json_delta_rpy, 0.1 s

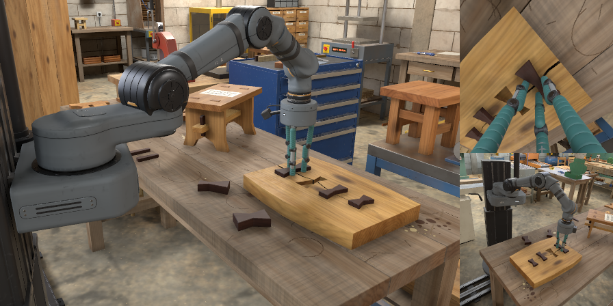R 644 248 57, 0 0 -100, -23 97 0, 33. Base. Camera 72 -774 534, 32 88 -35, 94 -34 0

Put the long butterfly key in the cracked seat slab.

{"arm": {"position": {"x": 0.0, "y": 0.0, "z": 1.0}, "grip": 0.35}}
